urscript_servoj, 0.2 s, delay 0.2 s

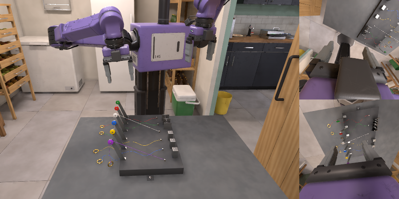R joints 154 85 46 125 -29 -122 98, 382 -327 1114, 3 11 -99, 26 96 11, 77. L joints 155 5 49 94 3 -88 77, 424 -4 1181, 0 0 -100, 0 -100 0, 94. Torso joints 787. Base. Camera 1078 -482 1376, -83 33 -45, 36 93 2
servoj([2.6825, 1.4863, 0.8103, 2.1778, -0.5066, -2.1283, 1.7033]) # right
rq_move(46) # right
servoj([2.7026, 0.0807, 0.8514, 1.6324, 0.0550, -1.5299, 1.3498]) # left
rq_move(0) # left
set_torso([0.787])
set_base([0.000, 0.000, 0.0000])

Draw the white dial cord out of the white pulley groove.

servoj([2.5937, 1.8472, 0.8303, 2.1246, -0.6431, -2.1070, 1.9982]) # right
rq_move(84) # right
servoj([2.7023, 0.0802, 0.8511, 1.6328, 0.0542, -1.5291, 1.3498]) # left
set_base([0.000, 0.000, -0.0002])
